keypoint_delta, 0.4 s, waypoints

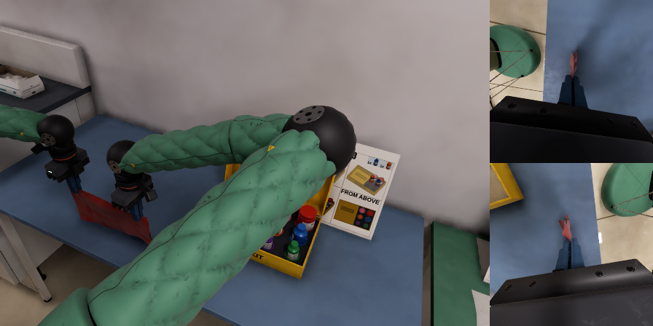R -263 719 663, 0 100 1, -44 1 -90, 2. L -476 719 764, 0 100 1, 43 -1 90, 2. Base. Camera 1634, 4 61 79, 100 -6 0

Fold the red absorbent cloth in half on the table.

R490502483496501495500501503 L489502483498501494502500502 B500500500
